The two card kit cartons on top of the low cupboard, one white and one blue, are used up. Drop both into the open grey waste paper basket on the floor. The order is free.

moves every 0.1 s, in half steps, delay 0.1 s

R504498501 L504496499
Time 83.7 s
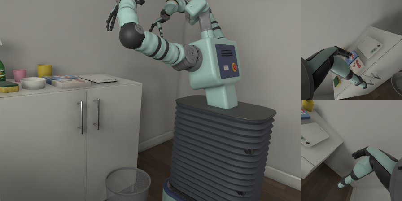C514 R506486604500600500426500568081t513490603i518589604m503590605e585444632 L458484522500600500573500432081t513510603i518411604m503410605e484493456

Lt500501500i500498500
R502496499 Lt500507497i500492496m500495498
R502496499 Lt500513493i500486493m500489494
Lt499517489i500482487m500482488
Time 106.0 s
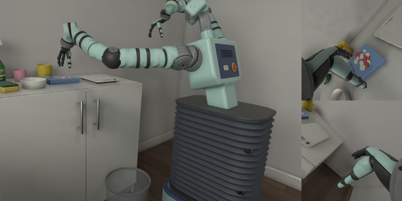C514 R506486604500600500426501568081t513490603i518589604m503590605e585444632 L389534544500600500572500431081t513509603i518415605m504415605e462515488

L504496499t500499501i500498500m500498500
L494502508t500505498i500493497m500492498
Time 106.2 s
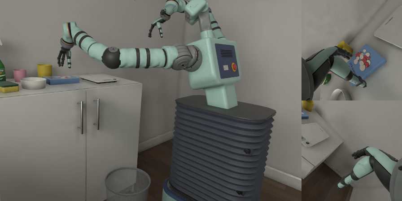C514 R506486603500600500426500568081t513490603i518589604m503590605e585443632 L389534543500600500572500431079t513507604i518415605m504415605e462515488

R502498501 L482508518500502500500t500512495i500488494m500487495
L477514522500504500500t500515492i500483490m500486493
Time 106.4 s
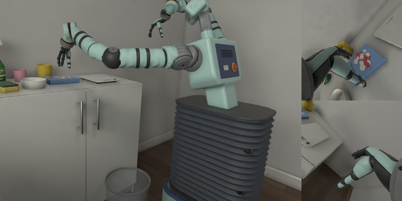C514 R506486603500600500426500568081t513490603i518589604m503590605e585444632 L388535545500600500572500431081t513510603i518412605m503411605e461516492

L477518520t502515491i500484489m500487492
L480522517501502502500t501510493m500490493
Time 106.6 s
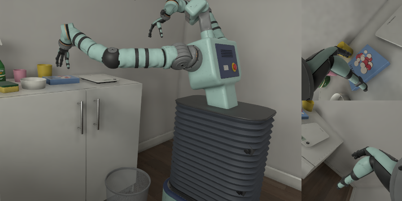C514 R506486604500600500426500568081t513490603i518589604m503590605e585444632 L385537547501600500571499429081t513520599i517403601m503402600e460516497

L485526513m500494496
L492530509
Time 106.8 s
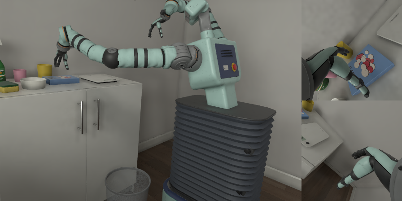C514 R506486604500600500426500568081t513490603i518589604m503590605e585444632 L382540549500600500570500429081t514526595i517397595m503396596e460517500

L497530505t499501499
L502518499i500499500
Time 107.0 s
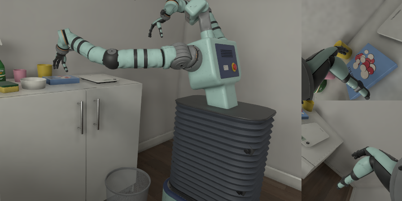C514 R506486603500600500426500568081t513490603i518589604m503590605e585444632 L381544550500600500570500429081t514527593i518395594m503395595e460519501

L504504499t499500500
hold
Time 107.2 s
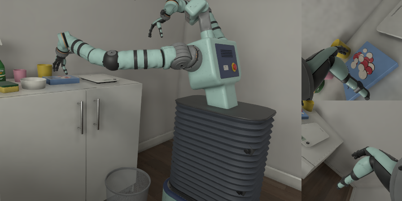C514 R506486604500600500426500568081t513490603i518589604m503590605e585444632 L381546549500600500570500429081t513527593i518395593m503395595e460519500

hold
hold
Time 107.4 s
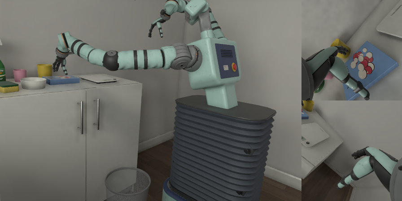C514 R506486604500600500426500568081t513490603i518589604m503590605e585444632 L381546550500600500570500429081t513527594i518395594m503395595e460519500

hold
L504506501
L504518501
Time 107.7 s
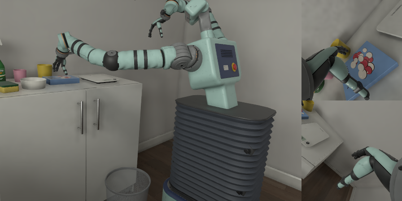C514 R506486604500600500426500568081t513490603i518589604m503590605e585444632 L381547550500600500570500429081t513527594i518395594m503395595e460520500

L504522499500502500500
L504522499
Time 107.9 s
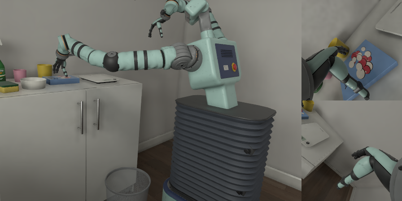C514 R506486604500600500426500568081t513490603i518589604m503590605e585444632 L381550550500600500570500429081t513527594i518395594m503395595e460521500

L504518501
L504512501
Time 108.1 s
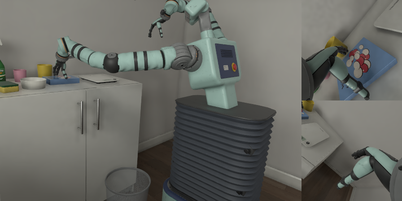C514 R506486604500600500426500568081t513490603i518589604m503590605e585444632 L381552550500600500570500428081t513527594i518395594m503395595e460522500

L504504499
hold
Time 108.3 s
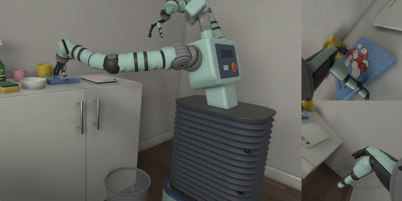C514 R506486604500600500426500568081t513490603i518589604m503590605e585444632 L381554550500600500570500428081t513527594i518395594m503395595e461523500

hold
Lt500497502i500503502m500502502
Lt500493505i500508506m500508506
L504496501t500488507i500512508m500512508
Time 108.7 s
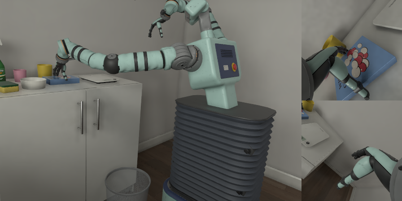C514 R506486604500600500426500568081t513490603i518589604m503590605e585444632 L381554550500600500570500428081t513526594i517396594m503395596e461523500

Lt500490506i500501500m500513508
Lt500495503i500504501m500501499
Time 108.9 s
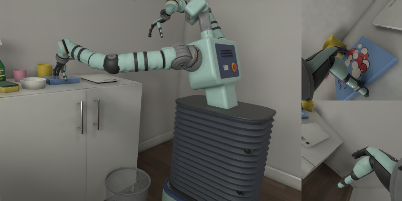C514 R506486604500600500426500568081t513490603i518589604m503590605e585443632 L381553550500600500570500428081t513522597i517399598m503400600e461523500

Lt501490504i500510504m500504499
Lt501481507i500518507m500508500
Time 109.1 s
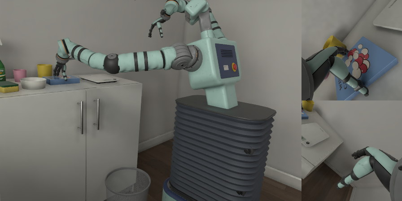C514 R506486603500600500426500568081t513490603i518589604m503590605e585444632 L381553550500600500570500428081t513522598i517399596m503400600e461523500

Lt501477507i500519507m500511502
Lt501476507i500521507m500512503
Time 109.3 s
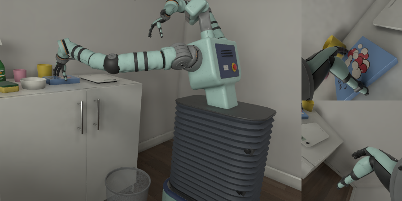C514 R506486604500600500426500568081t513490603i518589604m503590605e585444632 L381553550500600500570500428081t513520598i518401598m503401599e461523500

Lt501475507
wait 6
L504480499
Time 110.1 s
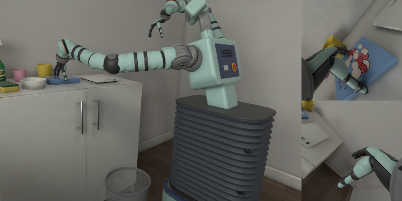C514 R506486604500600500426500568081t513490603i518589604m503590605e585444632 L381553550500600500570500428081t513519598i518401598m503401600e461523500

L506458498
L509434495
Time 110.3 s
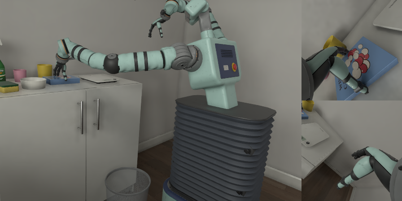C514 R506486604500600500426501568081t513490603i518589604m503590605e585444632 L381551550500600500570500428081t513520598i518401598m503401600e460521500

L515420489
L534422469
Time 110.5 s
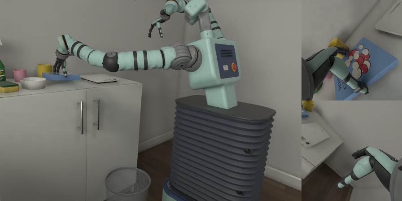C514 R506486604500600500426501568081t513490603i518589604m503590605e585443632 L381544549500600500570500428081t513520598i518401598m503401600e460518499

L557436447500502500500
L571462432500504500500
